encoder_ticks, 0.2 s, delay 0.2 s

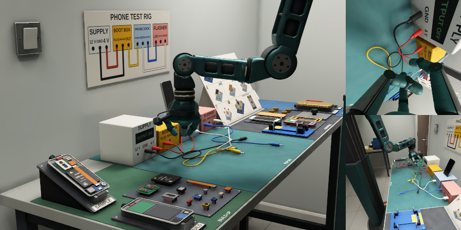R joints -36 7 90 4 -97 87, 404 139 84, 38 -45 -81, 51 -62 59, 35, tips 0 30 106, 21 12 152, -21 12 152. Torso joints 819. Base. Camera -381 1265 454, 57 -79 -22, -81 -59 -1
1638,2122,3076,2093,947,3037,35,0,30,106,21,12,152,-21,12,152,819,0,0,2048

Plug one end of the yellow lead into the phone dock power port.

1714,2114,3085,2114,971,3345,35,0,29,106,21,11,152,-21,12,151,819,0,0,2048
